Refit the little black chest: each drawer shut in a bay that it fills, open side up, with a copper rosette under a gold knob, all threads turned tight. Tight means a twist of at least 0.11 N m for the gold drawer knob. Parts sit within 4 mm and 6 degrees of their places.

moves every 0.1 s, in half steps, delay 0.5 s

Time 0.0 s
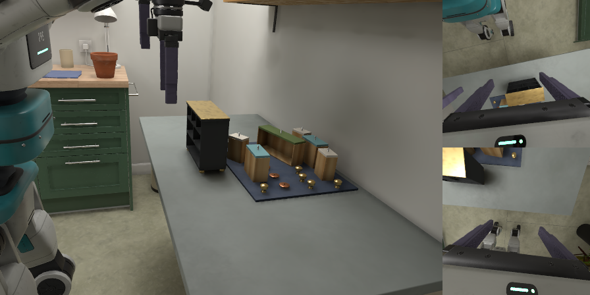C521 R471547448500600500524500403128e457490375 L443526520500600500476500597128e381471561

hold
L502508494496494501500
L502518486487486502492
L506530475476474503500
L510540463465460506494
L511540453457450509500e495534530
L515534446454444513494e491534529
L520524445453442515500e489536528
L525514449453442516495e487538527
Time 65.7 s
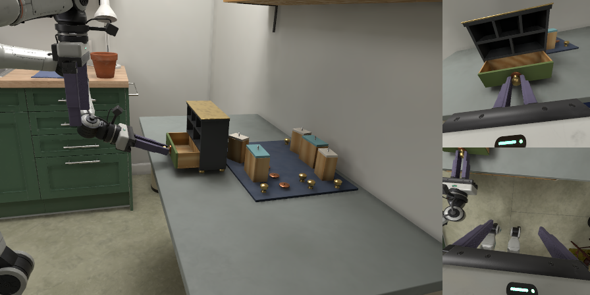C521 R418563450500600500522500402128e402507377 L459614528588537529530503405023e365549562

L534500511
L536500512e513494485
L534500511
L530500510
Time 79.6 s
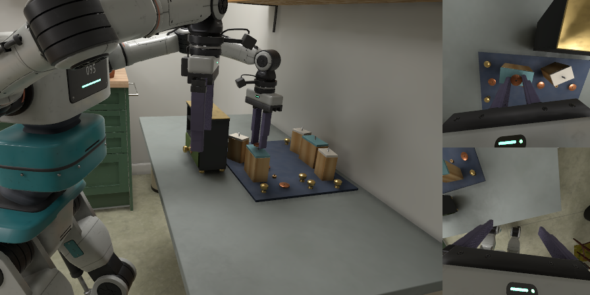C521 R493563422500600500492500400128e456507358 L536598507500600500449500586031e474520548

hold
hold
hold
L500500500500500500511
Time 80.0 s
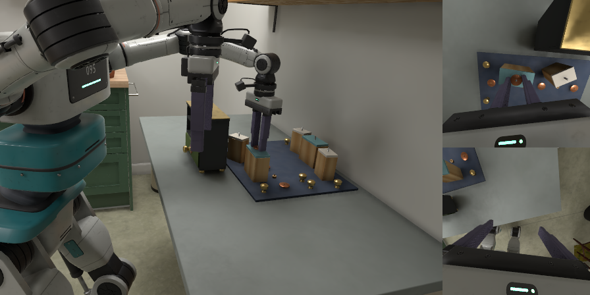C521 R493563422500600500492500400128e456507358 L536600507500600500449500586031e474522548

hold
hold
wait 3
L501478498500498500500
L501456490500492500494
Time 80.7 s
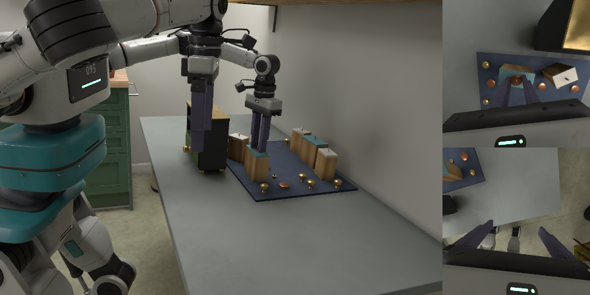C521 R493563422500600500492500400128e456507358 L536600507500600500449500586043e474522548

L505444464500466500500
L507448437500438500500e512468449
L510470415500416500500e518474430
L511498405501406498500e523492421
L511542413500412500500e523516428
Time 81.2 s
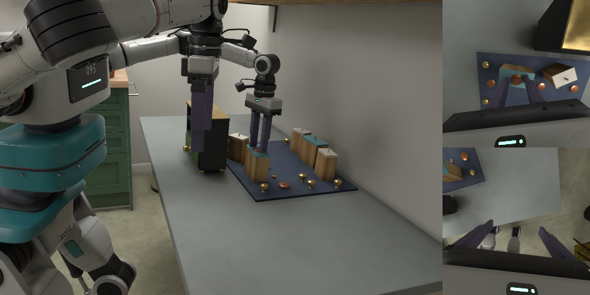C521 R493563423500600500492500400128e456507358 L536596507500600500446500584042e474520547

L510578430498428499500e523536442
L506596460499458497500e517542468
L502596486499486497500e511544491
L501572498e509534497
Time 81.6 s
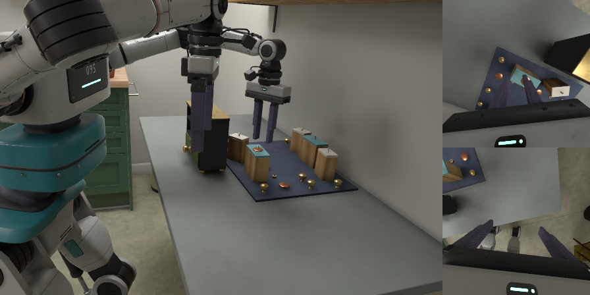C521 R493563422500600500492500400128e456507358 L538588492500600500412500548036e478515533

L500544500
L500522500
L499510502500500500500
L501504503
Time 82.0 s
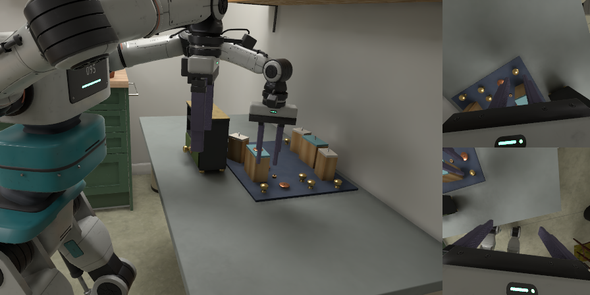C521 R493563422500600500492500400128e456507358 L539608479500600500400500506036e481524524

hold
hold
hold
L500514500
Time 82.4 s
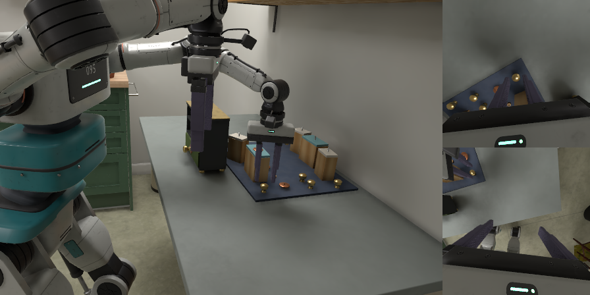C521 R493563422500600500492500400128e456507358 L539615479500600500400500506036e482527524

L501528498
L501532498
L500526500
L500516500
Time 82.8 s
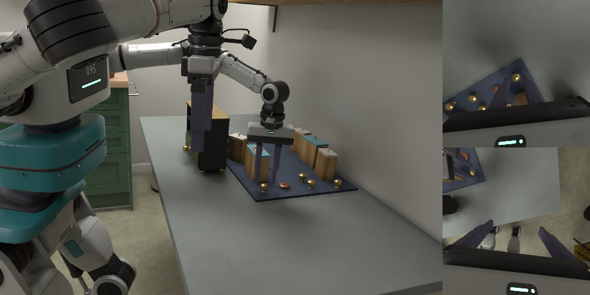C521 R493563422500600500492500400128e456507358 L540615479500600500400500506036e482528524

hold
hold
hold
L502498501501500498475
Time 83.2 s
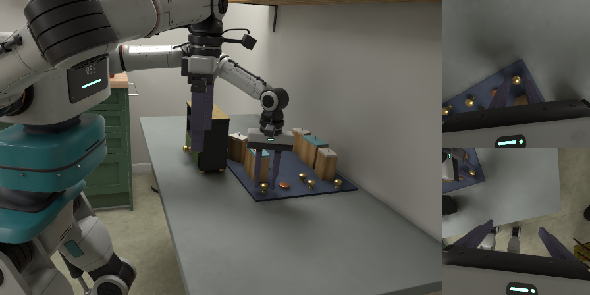C521 R493563422500600500492500400128e456507358 L540621479500600500400500506036e483531523

hold
L500500500500500500500
hold
hold
hold
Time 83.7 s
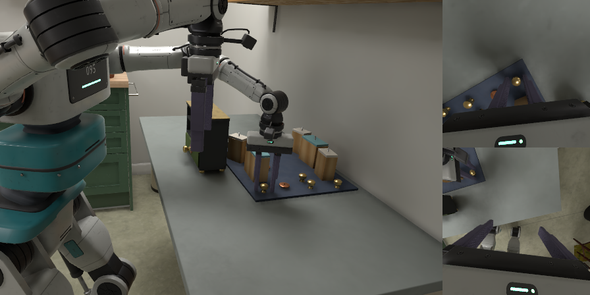C521 R493563422500600500492500400128e456507358 L540622479501600500400501506036e483531523

L500492500
L500476500
L500450500
L500428500
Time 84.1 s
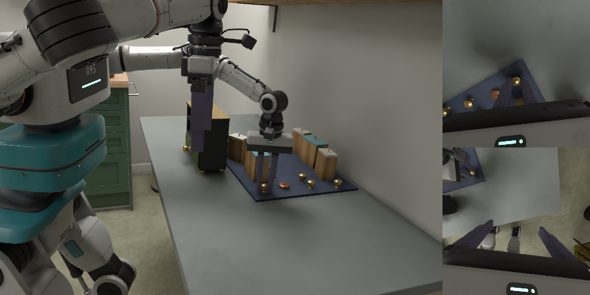C521 R493563422500600500492500400128e456507358 L540622479501600500400501506024e483531523

L497412510500494500500e490448512
L496406526499484502500
L494420553499468502500
L489452580499450502500
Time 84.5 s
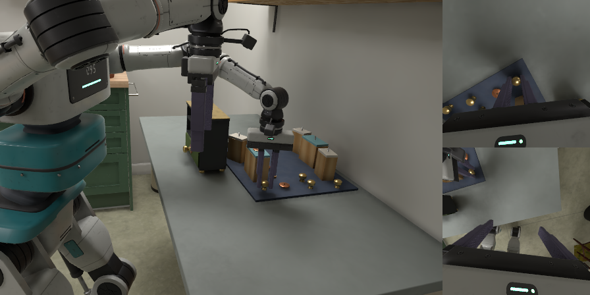C521 R493563422500600500492500400128e456507358 L540616479501600500400501506024e482529524

L487478593502444501500
L487492586502446501500e475482559
L491498567500458500500e478484543
L494500544500472500500
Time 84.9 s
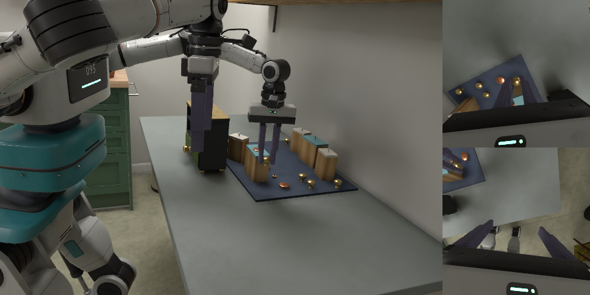C521 R493563422500600500492500400128e456507358 L539595488501600500401501487024e479518530

L496500526501484503500
L498500512501492503500
L499500504
L499500502
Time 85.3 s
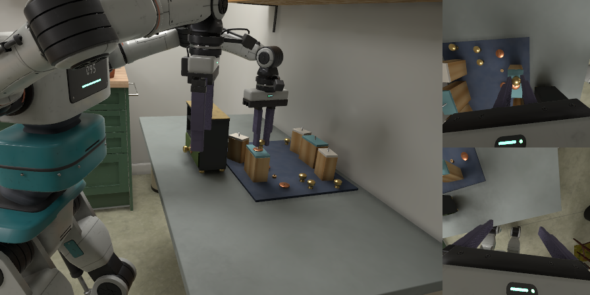C521 R493563423500600500492500400128e456507358 L536594504501600500411501455024e473514543

L499500502501500498500
hold
hold
hold
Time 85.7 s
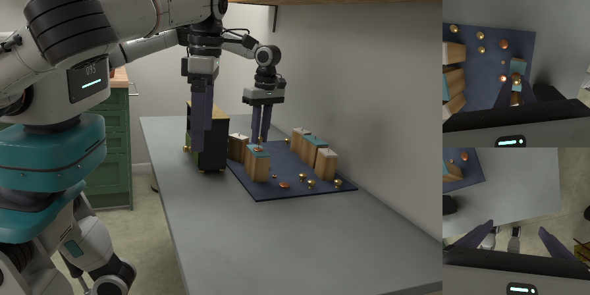C521 R493563422500600500492500400128e456507358 L536594507500600500415500448024e472513545

L502500501
L502502501499500502500
hold
L500504500
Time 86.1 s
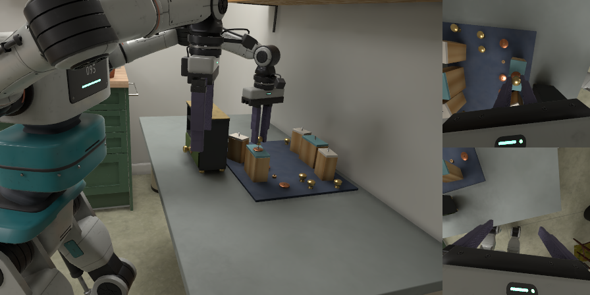C521 R493563422500600500492500400128e456507358 L536594507501600501415501448024e472513546

L500506500
L500510500
L500512500
L500512500
L500510500
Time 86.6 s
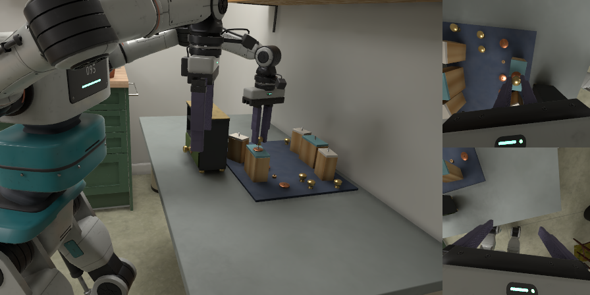C521 R493563422500600500492500400128e456507358 L536594508500600500415500448024e473514545

L500510500
L500510500
hold
hold
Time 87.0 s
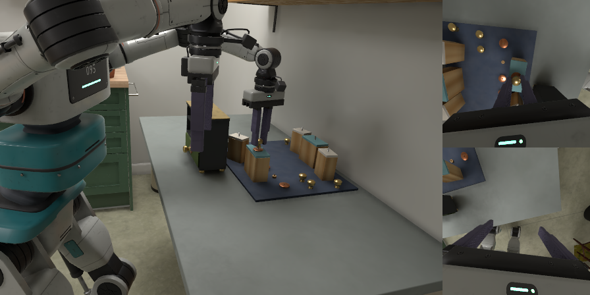C521 R493563422500600500492500400128e456507358 L536596508500600500415500448024e473515545

L502514501
L502518501498508499500
L502518501498548499500
L502518501500592500500e503514505
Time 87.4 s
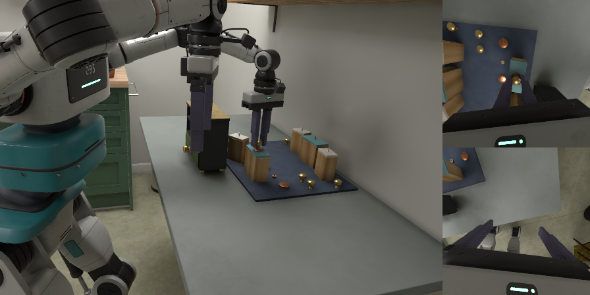C521 R493563422500600500492500400128e456507358 L536597508500600500415500448024e473515545

L502518501500610500500e503512503
L501518503500614500500
L501518503502614501500
L502518501502614501500
L502518501500614500500e503516503
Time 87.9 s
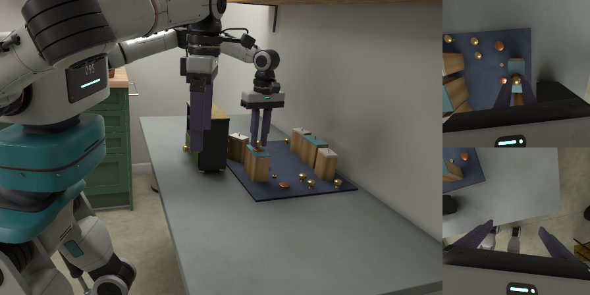C521 R493563422500600500492500400128e456507358 L536597507501600500402501481024e473516546

L501518503499614502500e501512503
L501518503500614500500e503514503
L501518503500614500500e506516502
L501518503502616501500e504516501
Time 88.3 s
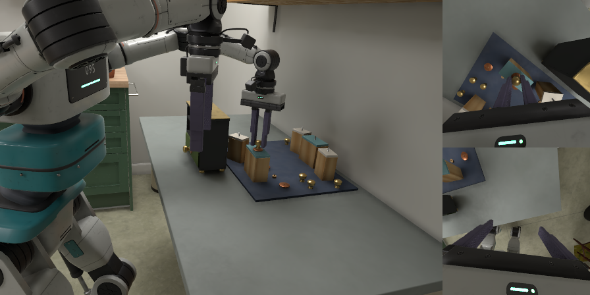C521 R493563422500600500492500400128e456507358 L536597507501600500422500563024e473519548

L501518503502616501500e504516501
L501518503500614500500e503516503
L501518503500614500500e503516503
L501518503500614500500e501514504
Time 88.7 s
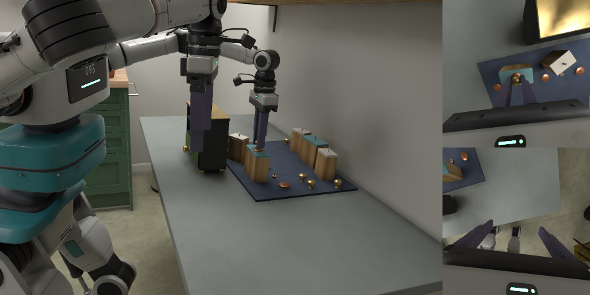C521 R493563422500600500492500400128e456507358 L536597507500600499497501600024e473521548

L501518503500614500500e501514504
L501518503502614501500e502514501
L501518503502614501500e502514501
L501518503500614500500e501512503
